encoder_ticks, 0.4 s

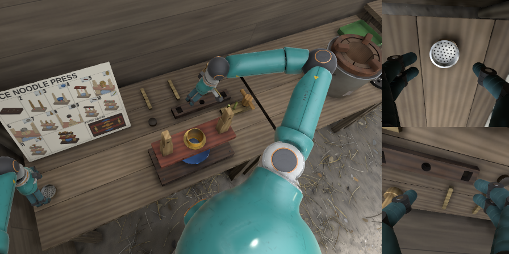R joints 112 102 -94 122 -95 66 142, 470 -371 159, 24 -4 -97, 9 100 -2, 81, tips 0 -50 145, 12 48 147, -12 49 147. L joints 112 59 -103 67 -72 67 5, 627 288 70, 0 -1 -100, 92 -38 0, 79, tips 0 48 146, 12 -47 147, -12 -47 147. Torso joints 387. Base. Camera 156 127 1020, 25 -38 -89, -73 -68 9
3326,3211,976,3438,970,2794,3663,81,0,-50,145,12,48,147,-12,49,147,3320,2721,876,2808,1233,2812,2105,79,0,48,146,12,-47,147,-12,-47,147,387,0,0,2048

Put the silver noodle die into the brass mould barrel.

3296,3239,966,3449,911,2730,3687,81,0,-50,145,12,49,147,-12,48,147,3320,2720,876,2808,1233,2812,2105,79,0,49,146,12,-48,147,-12,-47,147,387,0,0,2048
